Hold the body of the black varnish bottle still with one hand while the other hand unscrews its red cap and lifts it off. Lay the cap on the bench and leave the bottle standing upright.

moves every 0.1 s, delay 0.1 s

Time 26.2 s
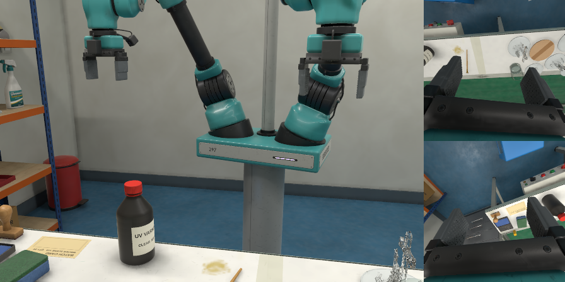C514 R428519500500600501590501456094 L558522425500600501589500455094

hold
R501502496500503497500 L494501500500505500500
R503506489501507492500 L485503499500513500496
R505511481502512486500 L474505498500523500500
R507515474502517480500 L464507498500532500497
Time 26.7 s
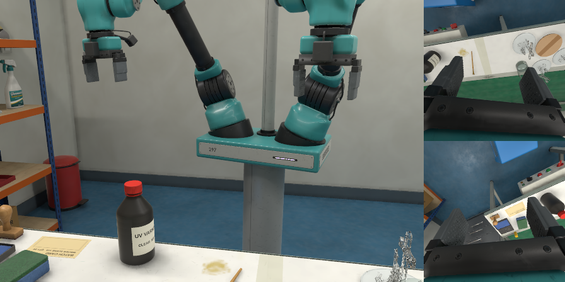C514 R429521497508600501586494449094 L553523424500600501582500443090

R509518469502520476500 L455510498500539500500
R510520465503522473500 L451511497499543500497
R510521462503524471500 L448511497499546500500
R510520462503524471500 L448511497500546500497
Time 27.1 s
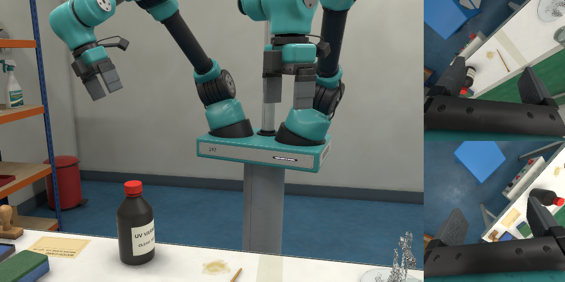C514 R432529483544590497558469425094 L534527423501600500535500406084

R510520462503524471500 L448512497500546500500
R510520462502524471500 L449513497499546500496
R509520462502524471500 L449513497499545500500
R509521462503524471500 L449514497500545500497
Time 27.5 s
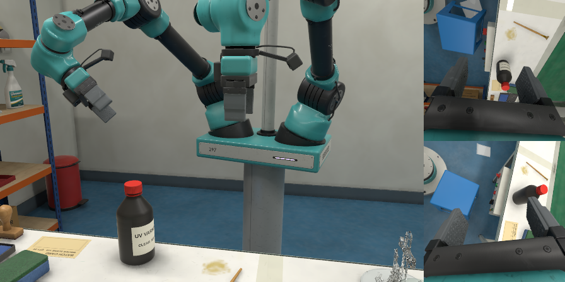C514 R437538466573564478510457410094 L510533422501600500465500406077

R509522463503525471500 L449515497500546500500
R508523464502525471500 L449515497500547500497
R508523465502525471500 L449516497500547500500
R508525466503525471500 L450517497499546500500
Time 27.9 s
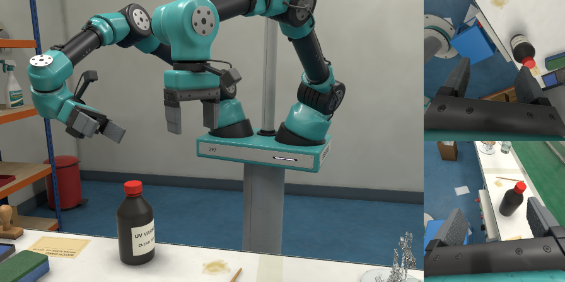C514 R441548450581531451460468414094 L488539421501600500413501452071

R507525470503523473500 L454517498499542501500
R507523476502520477500 L461516498500536500497
R506518483502516482500 L471513498500528500500
R504514490502511488500 L480510499500520500500
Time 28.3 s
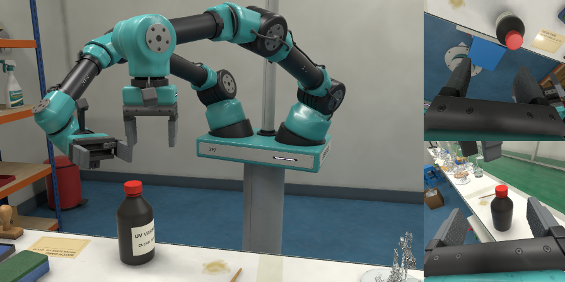C514 R444558437568505427427493432094 L469546420501600500400501509068

R503507495501506493500 L490505499500511500500
L496503500500504500500
R501501500
hold
